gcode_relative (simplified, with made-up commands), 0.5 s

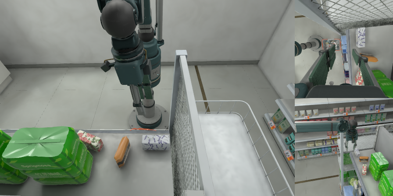R 696 -624 155, 8 9 -99, 62 -78 -2, 66. Camera 1020 -875 619, -52 44 -74, 68 73 -4

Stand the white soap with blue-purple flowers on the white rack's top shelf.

G91 G1 X78.1 Y-37.8 Z-44.5 A0.6 B-0.3 C4.7 S66.4
